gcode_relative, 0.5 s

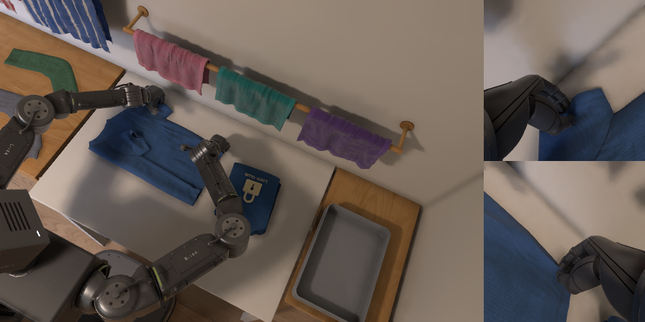R 642 -159 811, 4 0 -100, 100 -1 4, 1, tips 14 38 100, 17 50 104, 3 51 103, -10 51 102, -24 53 92. L 715 124 812, 5 0 -100, -100 0 -5, 13, tips 13 -30 103, 18 -55 105, 4 -56 105, -10 -55 102, -24 -57 91. Base. Camera 107 -426 1999, 41 12 -90, 44 -90 8

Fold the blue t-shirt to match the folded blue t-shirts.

T1 G91 G1 X-3.1 Y0.0 Z-1.8 A0.0 B0.0 C0.0 S0.0
T1 M100 (thumb) -0.9 -4.1 2.6
T1 M100 (index) 0.3 1.4 1.1
T1 M100 (middle) 0.0 -0.8 1.2
T1 M100 (ring) 0.0 -3.8 0.1
T1 M100 (little) -0.1 -4.1 0.0
T2 G91 G1 X-3.6 Y0.3 Z0.5 A0.0 B0.0 C0.0 S0.0
T2 M100 (thumb) 2.7 -30.4 -12.4
T2 M100 (index) -1.0 15.2 -5.1
T2 M100 (middle) 0.0 6.5 -2.3
T2 M100 (ring) 0.0 4.2 0.0
T2 M100 (little) 0.0 4.2 0.2
M100 (base) 0.3 0.0 0.0
